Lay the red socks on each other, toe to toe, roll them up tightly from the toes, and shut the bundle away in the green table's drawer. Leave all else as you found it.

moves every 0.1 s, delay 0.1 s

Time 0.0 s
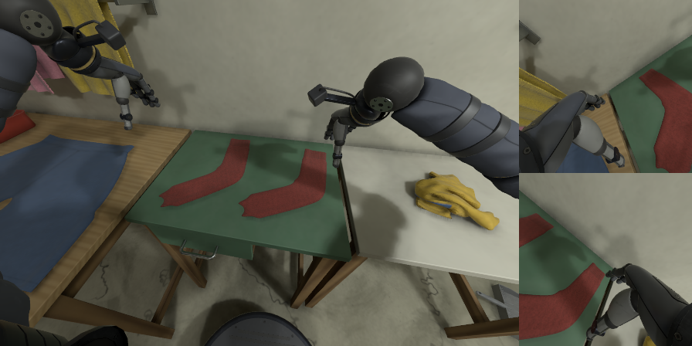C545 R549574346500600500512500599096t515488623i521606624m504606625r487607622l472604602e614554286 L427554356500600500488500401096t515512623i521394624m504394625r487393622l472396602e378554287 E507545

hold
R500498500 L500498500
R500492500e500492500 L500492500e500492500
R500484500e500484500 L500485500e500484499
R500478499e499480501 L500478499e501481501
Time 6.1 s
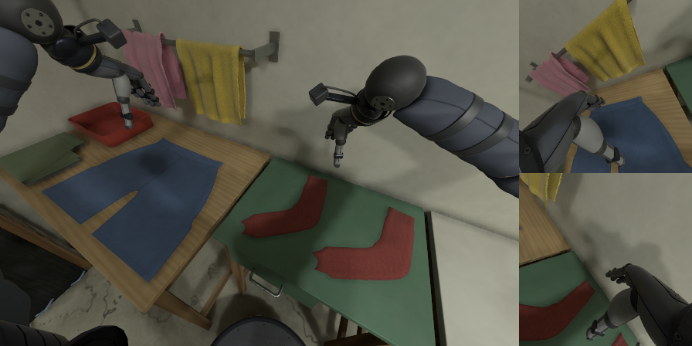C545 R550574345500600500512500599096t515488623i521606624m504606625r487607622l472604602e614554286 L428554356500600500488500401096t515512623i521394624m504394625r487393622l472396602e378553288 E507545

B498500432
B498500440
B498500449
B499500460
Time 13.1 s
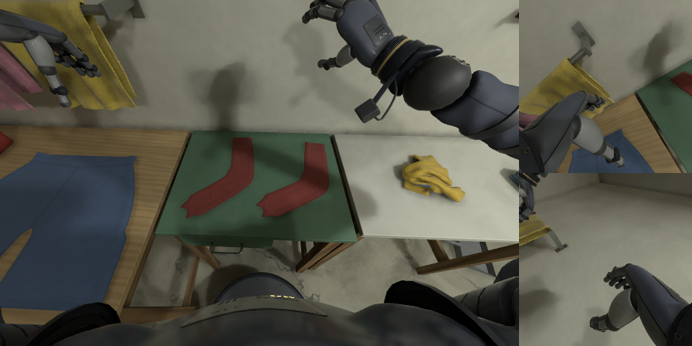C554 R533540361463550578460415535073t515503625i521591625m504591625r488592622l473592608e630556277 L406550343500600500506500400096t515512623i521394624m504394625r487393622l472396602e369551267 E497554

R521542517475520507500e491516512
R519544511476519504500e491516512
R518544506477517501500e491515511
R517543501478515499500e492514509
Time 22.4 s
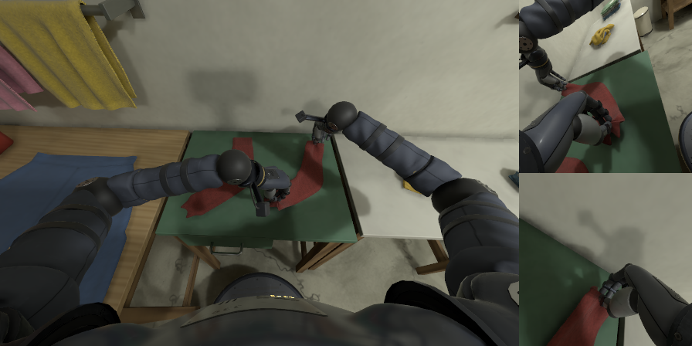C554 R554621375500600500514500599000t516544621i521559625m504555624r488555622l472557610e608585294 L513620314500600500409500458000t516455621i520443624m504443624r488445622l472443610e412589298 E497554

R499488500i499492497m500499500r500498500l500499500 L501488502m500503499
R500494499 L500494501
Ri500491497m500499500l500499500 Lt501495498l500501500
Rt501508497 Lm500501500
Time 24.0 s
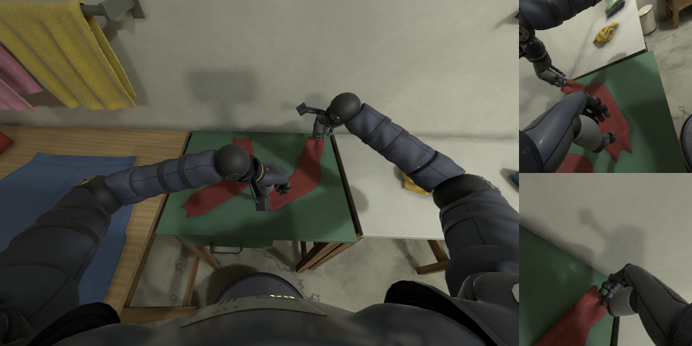C554 R554617375500600500514500599000t516545622i522559626m504553623r488552622l473554610e608584294 L512622317500600500411500454030t515476624i521430626m504431625r488432622l472430610e411590297 E497554

Rt501510496 L496513504500497500500
L497513503r500499500
L498513502500499500500
L499513501
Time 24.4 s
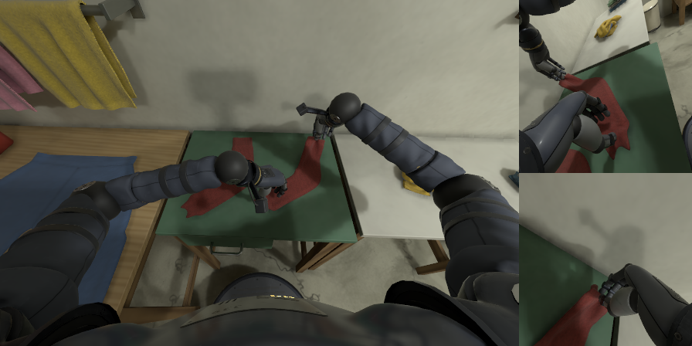C554 R554617375500600500514500599000t516545622i522559626m504552624r488551622l473553610e608584294 L510628318500600500412500452032t515477624i521429626m504430625r488429622l473427610e410593295 E497554

L500513500
L500511500
L500508500
L500504500
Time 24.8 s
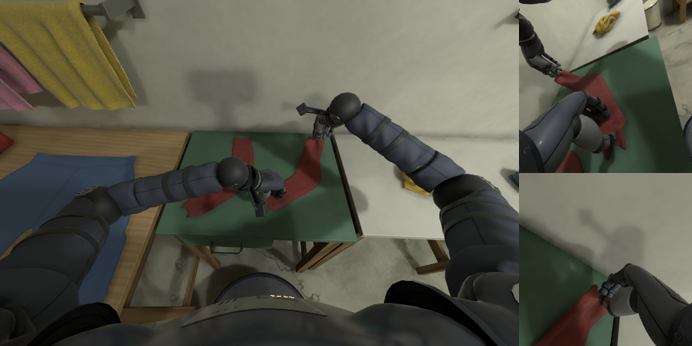C554 R554617375500600500514500599000t516545622i522559626m504552624r488551622l473553610e608584294 L510632318500600500412500452032t515477624i521430626m504430625r488429622l473427610e410595293 E497554

Lt500499500i500502500r500501500
Lt500496499i500503499r500506500l500506500
Lt501489498i500506499m500502500
L500504501t501483496i499509498m500504499r500505500
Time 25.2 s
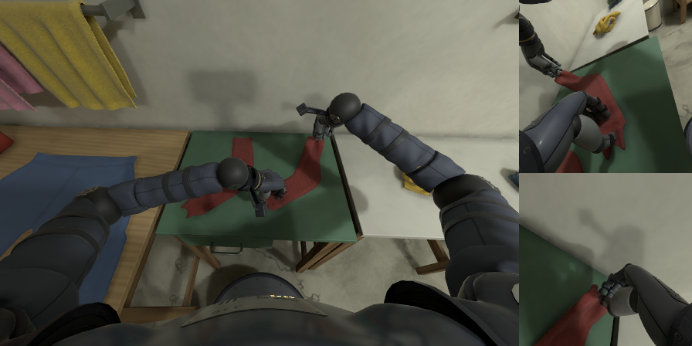C554 R554617375500600500514500599000t516545622i522559626m504552624r488551622l473553610e608584294 L510632319500600500413500452027t515474624i521432625m504431625r488434622l473432610e410595293 E497554

Lt501485496i499508498
L500503500t501489497i500507498m500503499r500502500l500502500
L501502500i500505499m500503500r500503500l500503500
hold
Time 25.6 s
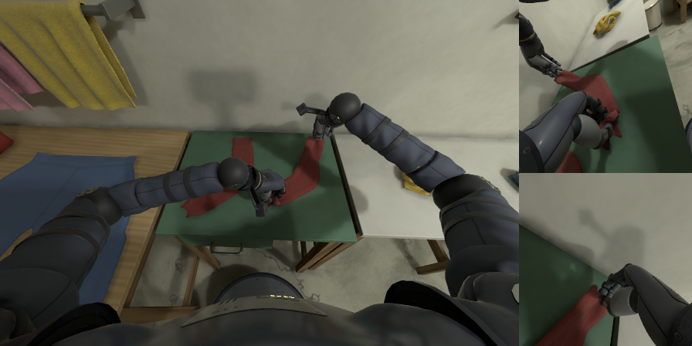C554 R554617375500600500514500599000t516545622i522559626m504552624r488551622l473553610e608584294 L511633319500600500413500452005t516458620i521440623m504436623r488437622l473434610e411595293 E497554

Lt500497500i500503500m500502501r500503500l500503500
L500502500i500504499m500502500
L501502500t500496499r500502500l500502500
Lt500495498i500505499m500502500r500503500l500503500
L501502500
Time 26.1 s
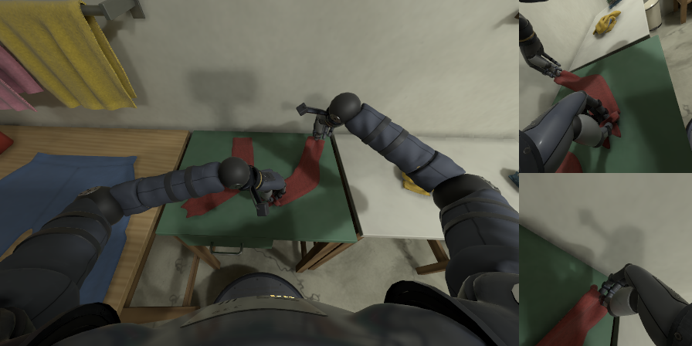C554 R554617375500600500514500599000t516545622i522559626m504552624r488551622l473553610e608584294 L511633319500600500413500452002t516458621i521442623m504439623r488440622l473438610e411595294 E497554

hold
Lm500501500
L500499500t500494498m500501500r500501500l500501500
L500495500i500504499
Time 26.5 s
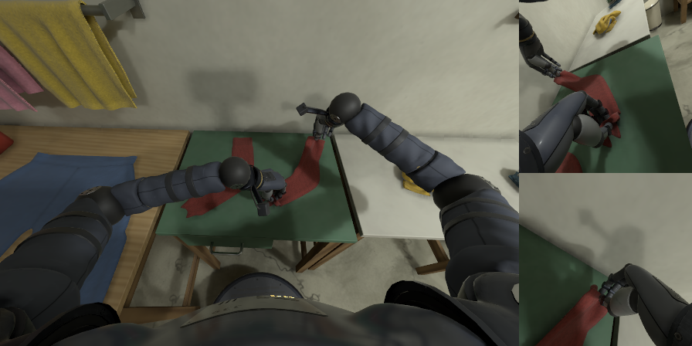C554 R554617375500600500514500599000t516545622i522559626m504552624r488551622l473553610e608584294 L512633319500600500413500452001t516458621i521443623m504440623r488442622l473440610e412595294 E497554

L501487501m500502500
L501479502i499506499r500501500l500501500
L501474502t501494498
L501473502m500502500r500501500l500501500
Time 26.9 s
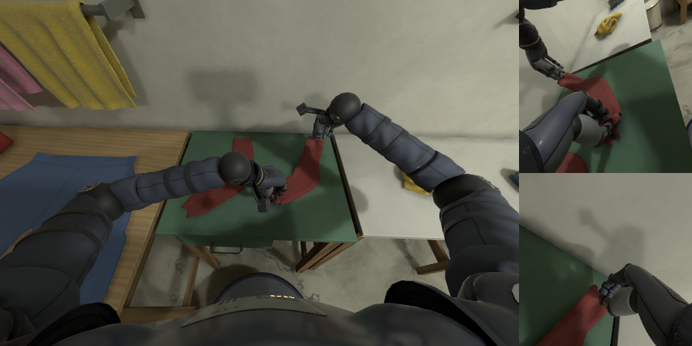C554 R554617375500600500514500599000t516545622i522559626m504552624r488551622l473553610e608584294 L512626320500600500413500452000t516457621i521443624m504441624r488443622l473441610e412591296 E497554

L501478502t501493498i500506498r500501500l500502500
L500485502r500501500
L500492501t501492498i500507498m500502500r500502500
L500497500t501492497
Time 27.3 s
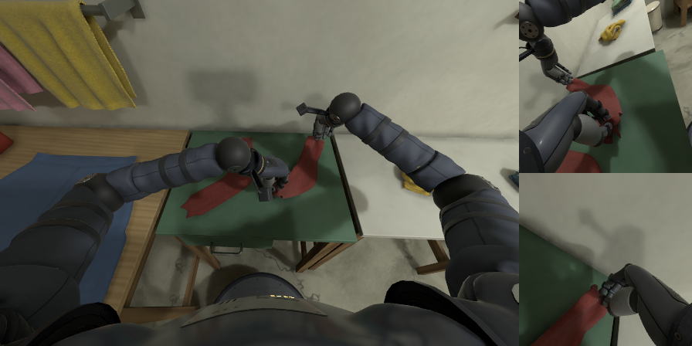C554 R554617375500600500514500599000t516545622i522559626m504552624r488551622l473553610e608584294 L512618321500600500413500452000t516457621i521443625m504442624r488444622l473443610e413588299 E497554

L500499500m500503499l500501500
Lt501491497i500509497r500501500
Lr500501500l500501500
hold
Lm500503499r500501500l500501500
hold
R498499500 L499499499t501490496
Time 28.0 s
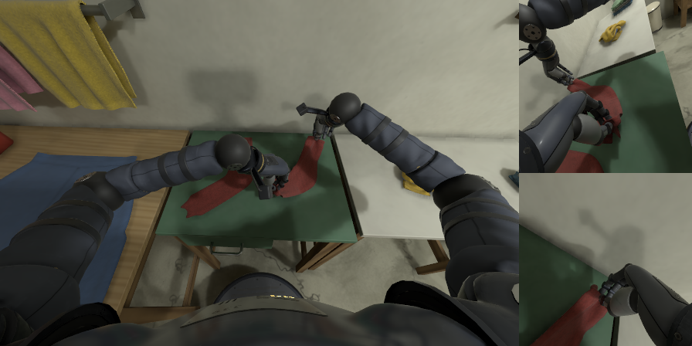C554 R554617375500600500514500599000t516545622i522559626m504552624r488551622l473553610e608584294 L512617321500600500412500452000t516457622i522443625m504443624r488447622l472445610e413588299 E497554

R494495499 L495495498
R487490498 L489490496
R477483497 L482484493
R469479497 L477479491
